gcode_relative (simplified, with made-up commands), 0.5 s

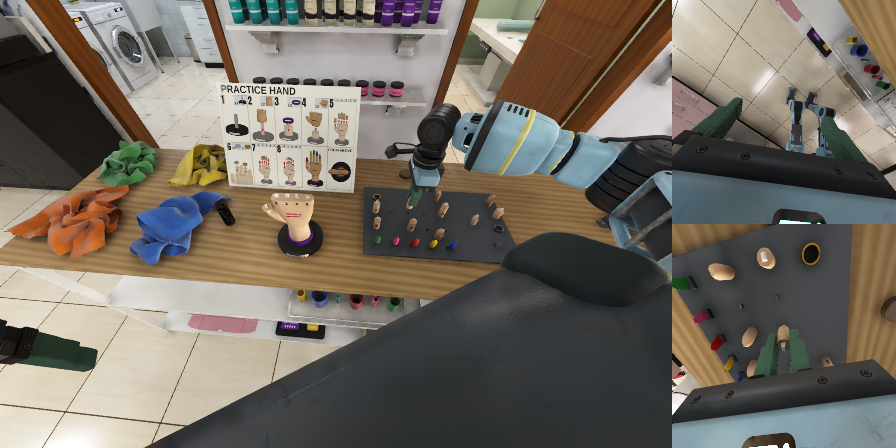R 502 -408 871, 0 0 -100, 88 -48 0, 16. L 328 263 1032, 0 0 -100, 0 -100 0, 110. Base. Head -24 51. Camera 181 -31 1312, 57 -26 -78, -41 -91 0

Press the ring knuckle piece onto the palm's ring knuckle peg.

T1 G91 G1 X11.6 Y87.4 Z63.5 A0.0 B-0.2 C0.5 S0.0
